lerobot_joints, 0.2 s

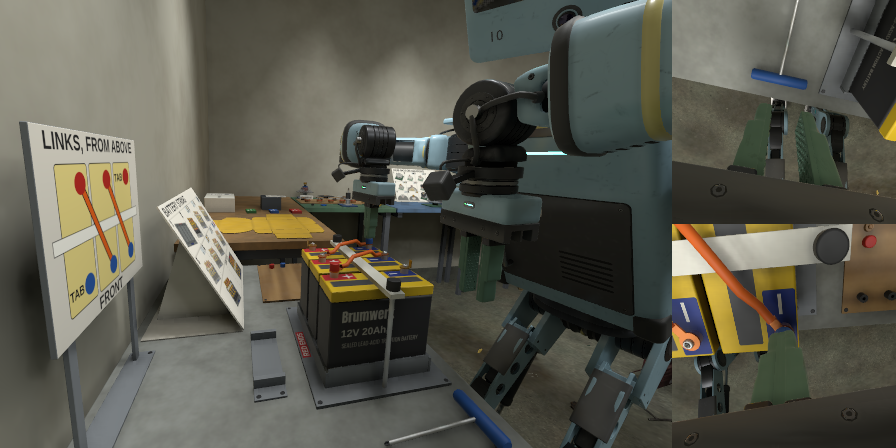R joints 118 63 -88 137 91 -91 76, 356 -244 197, 0 0 -100, -2 -100 0, 0. L joints 131 32 -101 116 101 -82 73, 416 106 208, -5 0 -100, -16 -99 1, 22. Torso joints 392. Base. Camera 752 364 352, -44 -88 -19, -90 44 5
{"right_j1.pos": 117.8, "right_j2.pos": 62.6, "right_j3.pos": -87.9, "right_j4.pos": 137.5, "right_j5.pos": 91.3, "right_j6.pos": -91.2, "right_j7.pos": 76.1, "right_grip.pos": 0, "left_j1.pos": 130.7, "left_j2.pos": 32.2, "left_j3.pos": -101.0, "left_j4.pos": 116.4, "left_j5.pos": 100.8, "left_j6.pos": -81.7, "left_j7.pos": 72.9, "left_grip.pos": 20, "t1.pos": 391.6, "forward.pos": 0.0, "left.pos": 0.0, "turn_left.pos": 0.0}

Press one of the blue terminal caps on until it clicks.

{"right_j1.pos": 119.0, "right_j2.pos": 64.8, "right_j3.pos": -86.4, "right_j4.pos": 136.5, "right_j5.pos": 93.5, "right_j6.pos": -92.7, "right_j7.pos": 73.0, "right_grip.pos": 0, "left_j1.pos": 130.9, "left_j2.pos": 32.2, "left_j3.pos": -101.0, "left_j4.pos": 116.6, "left_j5.pos": 100.8, "left_j6.pos": -81.8, "left_j7.pos": 73.1, "left_grip.pos": 20, "t1.pos": 391.6, "forward.pos": 0.2, "left.pos": -0.1, "turn_left.pos": 0.0}
